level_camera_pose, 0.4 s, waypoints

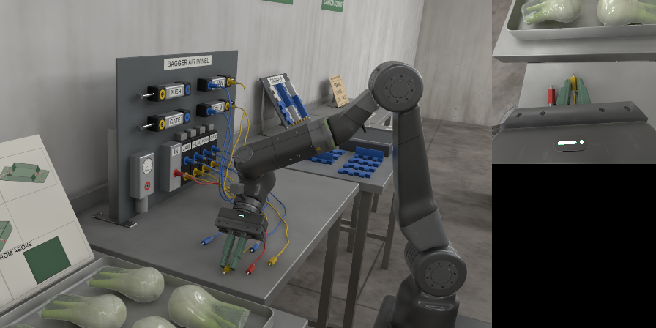R -5 521 954, -25 71 -66, -94 0 35, 12. Base. Camera 538, 2 29 96, 100 -6 0
R499630488475571434406500535012 B500500500

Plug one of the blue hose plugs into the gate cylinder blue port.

R497626489471571436409500541000
